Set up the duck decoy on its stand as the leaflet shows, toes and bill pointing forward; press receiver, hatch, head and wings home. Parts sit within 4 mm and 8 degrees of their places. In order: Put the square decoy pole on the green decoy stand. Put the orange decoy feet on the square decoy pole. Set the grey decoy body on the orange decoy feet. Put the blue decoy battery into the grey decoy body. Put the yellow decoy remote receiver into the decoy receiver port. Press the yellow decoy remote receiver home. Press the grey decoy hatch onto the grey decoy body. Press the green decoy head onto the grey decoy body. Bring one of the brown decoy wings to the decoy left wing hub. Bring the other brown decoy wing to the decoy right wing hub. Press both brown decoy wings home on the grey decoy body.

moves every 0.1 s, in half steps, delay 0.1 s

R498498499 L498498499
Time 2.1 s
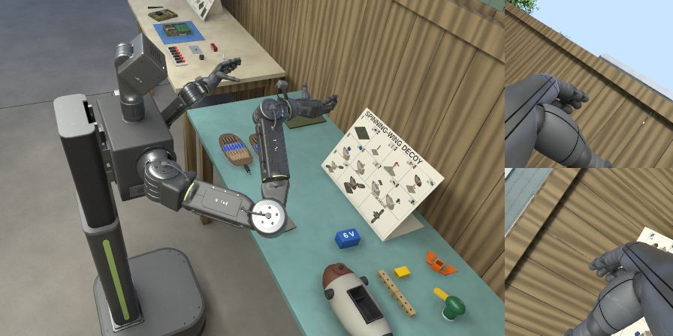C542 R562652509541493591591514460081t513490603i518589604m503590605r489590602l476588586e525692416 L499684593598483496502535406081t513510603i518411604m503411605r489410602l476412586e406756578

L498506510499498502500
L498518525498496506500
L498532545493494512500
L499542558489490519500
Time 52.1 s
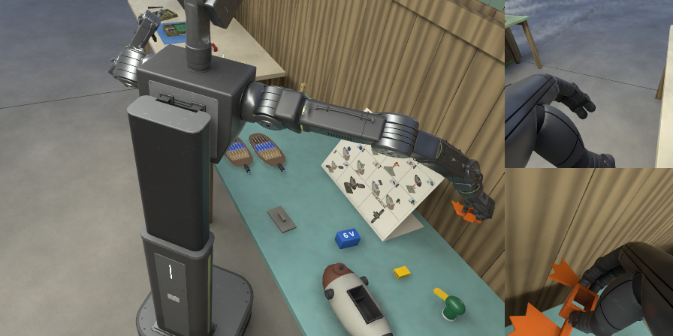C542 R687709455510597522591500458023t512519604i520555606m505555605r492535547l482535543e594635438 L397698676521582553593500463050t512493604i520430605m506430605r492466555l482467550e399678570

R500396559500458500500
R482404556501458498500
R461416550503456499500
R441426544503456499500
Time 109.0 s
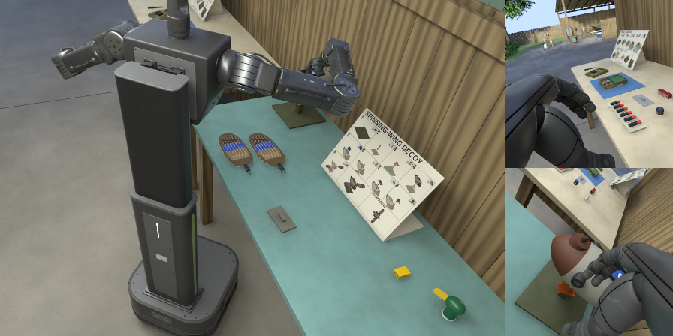C542 R579698607501600502461499592053t513506605i520572606m505572605r492534555l482533550e584661512 L402700674541579546541529414050t512493604i520430605m506430605r492466555l482467550e350681571

B456457501
B454454501
B452453501
B451452500
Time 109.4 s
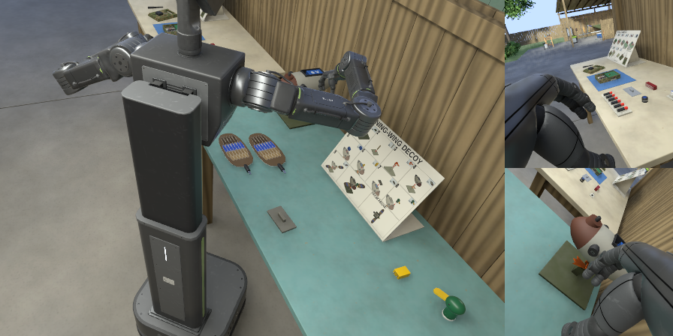C542 R590698581501600502461499592053t513506605i520572606m505572605r492534555l482533550e595661486 L413699647541579546541529414050t512493604i520430605m506430605r492466555l482467550e361681544

B450450500
B449449501
B449450501
B450451501
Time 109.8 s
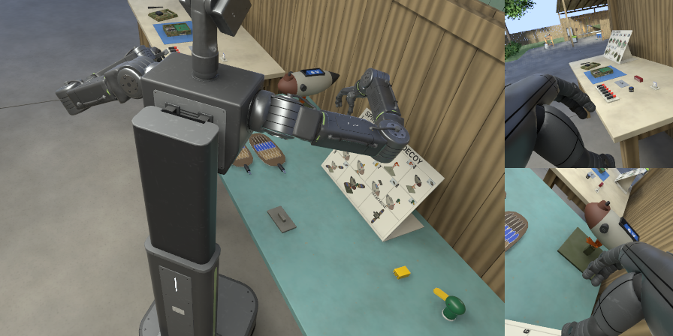C542 R603698553501600502460499592053t513506605i520572606m505572605r492534555l482533550e608661458 L426699618540579546541529414050t512493604i520430605m506430605r492466555l482467550e374681516

B451452501
B452453501
B455455501
B457457501
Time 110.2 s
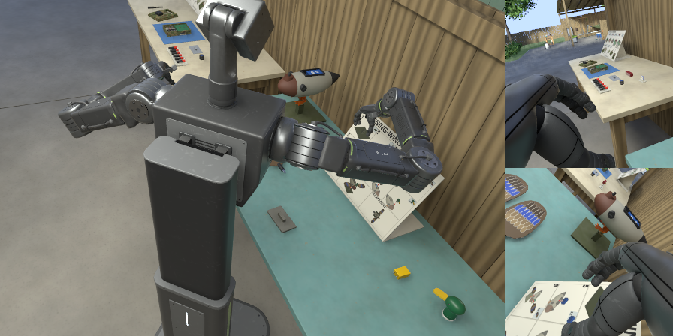C542 R615698526501600502460499592053t513506605i520572606m505572605r492534555l482533550e620661431 L437699591540579546542529414050t512493604i520430605m506430605r492466555l482467550e386681488

B460460500
B463464500
B467468501
B471471501
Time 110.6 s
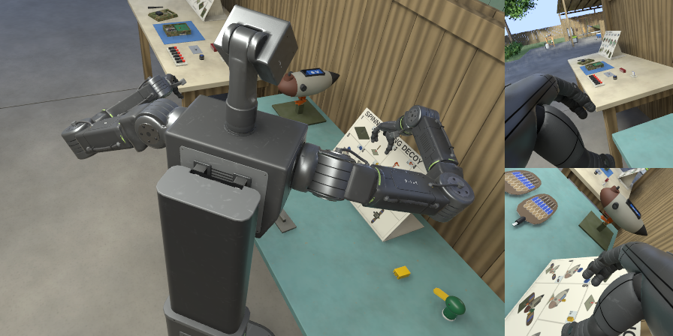C542 R624698505501600502460498592053t513506605i520572606m505572605r492534555l482533550e629661410 L447699569540579547542530414050t512493604i520430605m506430605r492466555l482467550e395681467

B475475500
B479480500
B484485500
B489489500
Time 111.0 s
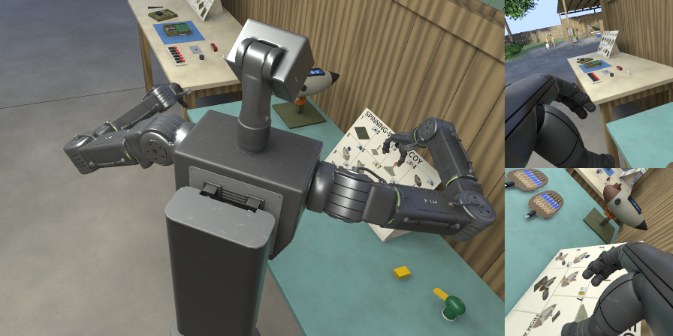C542 R630699493501600502460498592053t513506605i520572606m505572605r492534555l482533550e635661398 L452699557540579547542530414050t512493604i520430605m506430605r492466555l482467550e401681455

B494494500
hold
hold
hold
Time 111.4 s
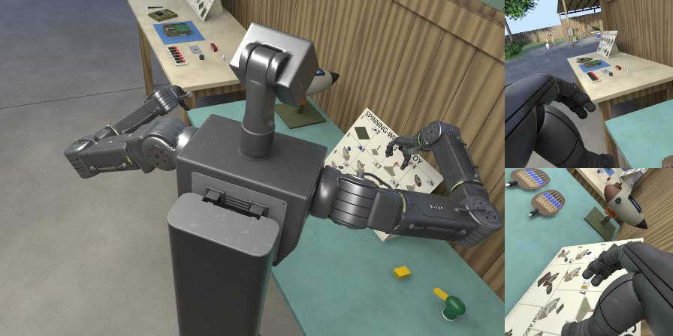C542 R630699491501600502460499592053t513506605i520572606m505572605r492534555l482533550e636661396 L453699556540579546542529414050t512493604i520430605m506430605r492466555l482467550e402681453

hold
hold
hold
hold
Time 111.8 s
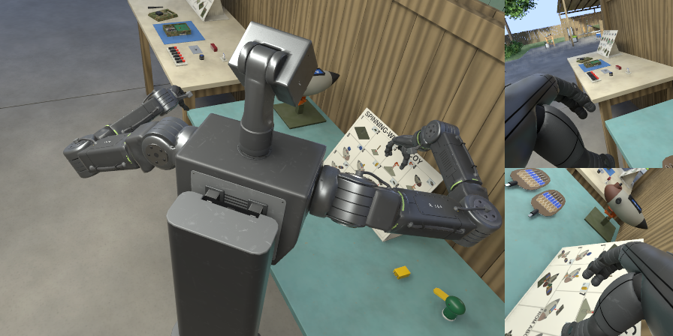C542 R630698491501600502460499592053t513506605i520572606m505572605r492534555l482533550e636661396 L453699556540579547542529414050t512493604i520430605m506430605r492466555l482467550e401681453

hold
hold
Rt500499500i500502500m500496499
Rt500494500i498508500m499485492
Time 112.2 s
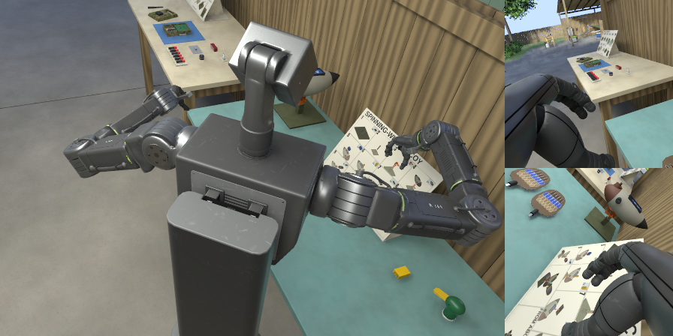C542 R630698491501600502460499592053t513506605i520572606m505571605r492534555l482533550e636661396 L452699556540579546542529414050t512493604i520430605m506430605r492466555l482467550e401681453

Rt500488500i495513499m499468475
Rt500485499i494514498m500471466
Rt500488498i495510498m501482467
Rm501494484
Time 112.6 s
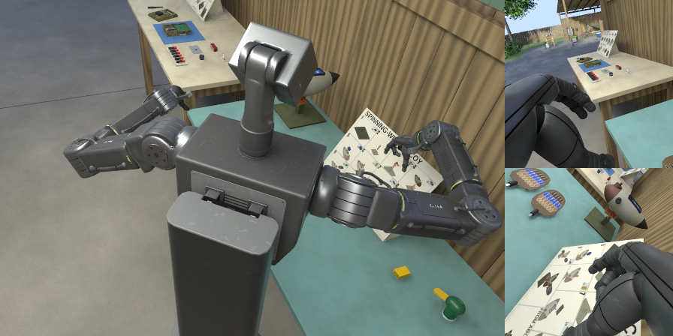C542 R630698491501600502460499592059t513492604i514588604m505538571r492534555l482533550e636661396 L453699556540579546542529414050t512493604i520430605m506430605r492466555l482467550e401681453

Rm501498494
Rm500499496
R500500496t500507502i500498501
R505510483t500511499i500492502
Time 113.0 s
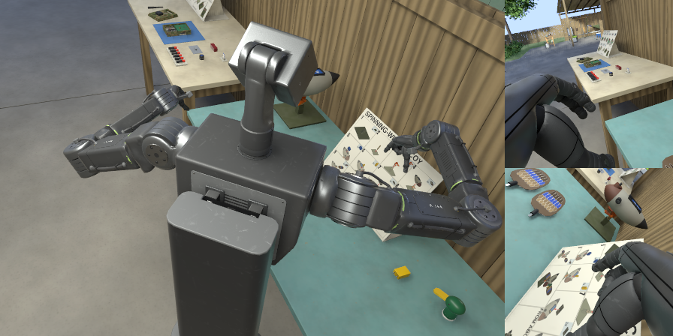C542 R630698491501600502460499592060t513490603i513589604m505536563r492534555l482533550e636661396 L453699556540579546542529414050t512493604i520430605m506430605r492466555l482467550e401681453

R512524468499500502500t500515494i500488497
R520538448497502507500t500513488i499489494
R528544431495502511500t500510488i499489487
R535548415494502515500t500503493i500491489
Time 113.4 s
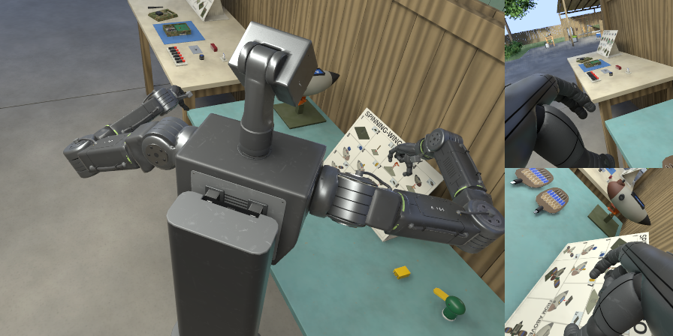C542 R633705483498600500461499592035t513508594i512574598m505536562r492534555l482533550e636660389 L452699556540579546542529414050t512493604i520430605m506430605r492466555l482467550e401681453

R540550404493502517500t500503496i500497494
R542550398492502518500t500501499i500501500
R545552397492502518500t500504499i500498500m500500499
R543556401493502517500t500501500i500499499m500501500
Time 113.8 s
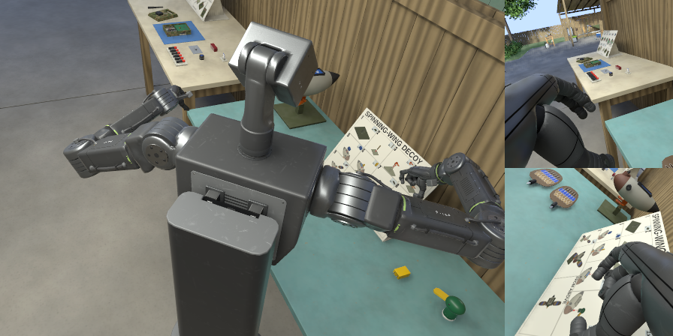C542 R641714465487599496462498592030t513511591i512570593m505536562r492534555l482533550e636655378 L453699556540579546542529414050t512493604i520430605m506430605r492466555l482467550e401681453

R540562404493504517500t500504500i500497499
R535570409491504516500t501507499i501493498m500500498r500500498l501501498
R534578412491502516500t500499500i500499499m500500501r500500501l501500500
R527588422493502517500m500500501r500500501
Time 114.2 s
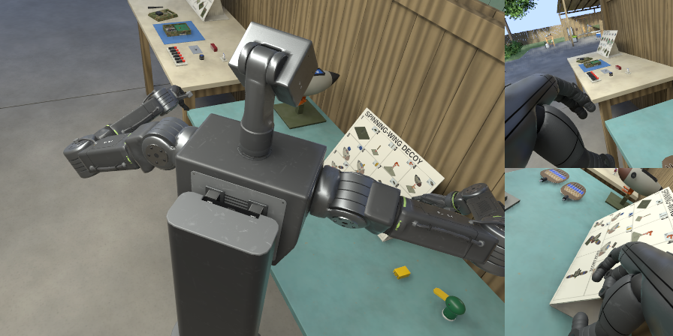C542 R647726449476597492464499593022t513516590i513564591m505537561r492534554l482533549e636654373 L453699556540579546542529414050t512493604i520430605m506430605r492466555l482467550e402681453

R522596433494502515500r500500501l500500501
R515602445493502512500
R509604458493502510500
R504596471494500508500
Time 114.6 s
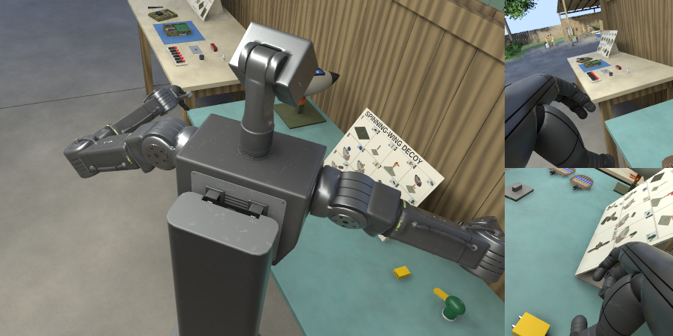C542 R651745438467594489465499594029t513511591i513567591m505537563r492534556l482533550e634665376 L453699556540579546542529414050t512493604i520430605m506430605r492466555l482467550e402681453

R499586482496500505500e481564540
R496568489e484548537
R496550494e487536529
R497530497e492524518
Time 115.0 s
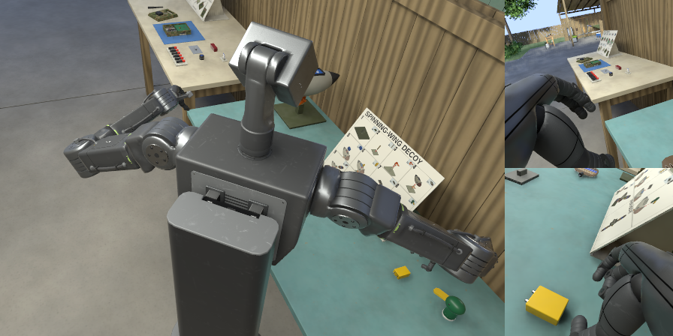C542 R651758436465593487465500594029t513511591i513567591m505537563r492534556l482533550e630676383 L453699556540579546542529414050t512493604i520430605m506430605r492466555l482467550e402681453

R499516497500500500500e494514513
hold
hold
hold
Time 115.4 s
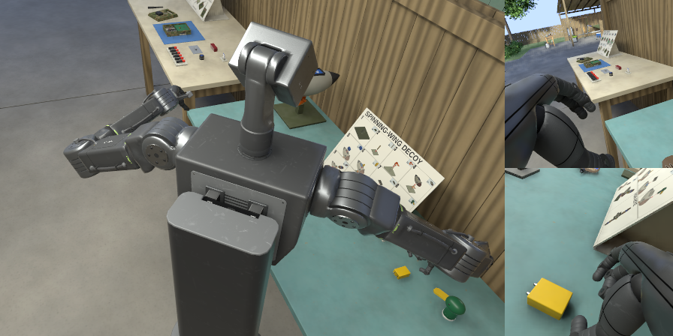C542 R651760436464593487465499594029t513511591i513567591m505537563r492534556l482533550e630677384 L453699556540579546542529414050t512493604i520430605m506430605r492466555l482467550e402681453

R493512497
R487526494499500497500
R483534495
R483536495
R485532495
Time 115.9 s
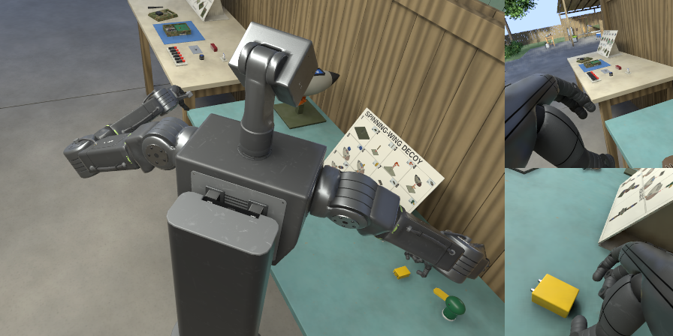C542 R649765435465593487465500594029t513511591i513567591m505537563r492534556l482533550e628680385 L453699556540579546542529414050t512493604i520430605m506430605r492466555l482467550e402681453

R487526494
R491520496
R493514497
R494508498
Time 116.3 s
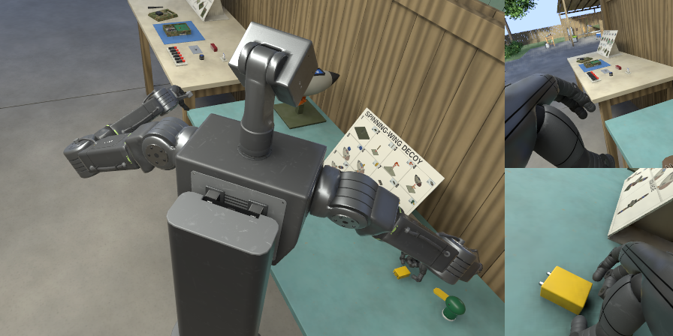C542 R647770434465593487465500594029t513511591i513567591m505537563r492534556l482533550e626683386 L453699556540579546542529414050t512493604i520430605m506430605r492466555l482467550e402681453

hold
R499500497
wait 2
Rt500503500i500498501
Rt501505500i501495501
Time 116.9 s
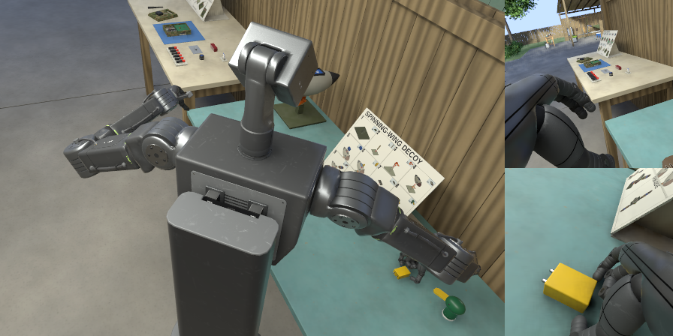C542 R646771434465593487465500594028t513511591i513567591m505537563r492534556l482533550e626684386 L453699556540579546542529414050t512493604i520430605m506430605r492466555l482467550e402681453

hold
Rt501504500i501495500
Ri500495500
Ri500495500
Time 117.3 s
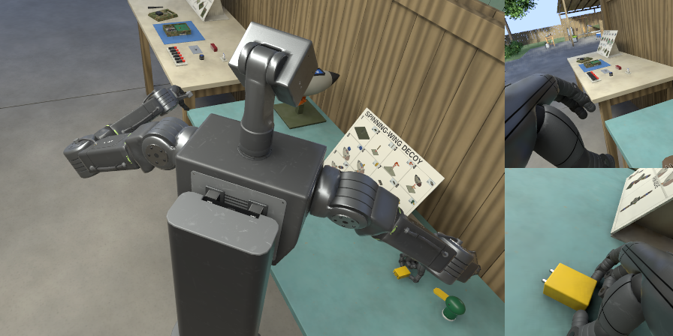C542 R646771434465593487465500594020t514517591i514561592m505537563r492534556l482533550e626684386 L453699556540579546542529414050t512493604i520430605m506430605r492466555l482467550e402681453

Rt499496500i500495500
Ri501495500
Rt500501499i501498499
Rt501507499i501497498m500500498r500500498l500500499
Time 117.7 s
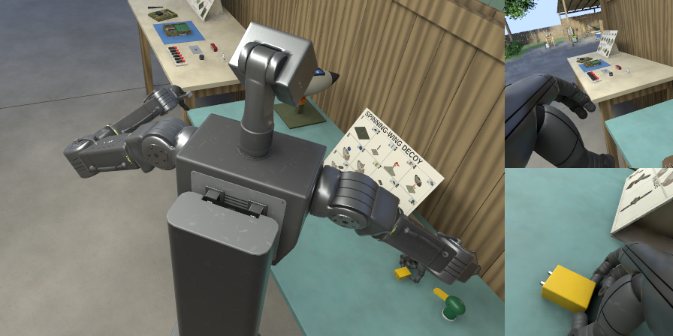C542 R646771434465593487465500594020t513514591i515555592m505537563r492534556l482533550e626684386 L453699556540579546542529414050t512493604i520430605m506430605r492466555l482467550e402681453

Rt501510498i501495497m500500497l500500498
Rr500500497
Ri501493497m500500497l501500498
Ri501492497r500500498l501501498
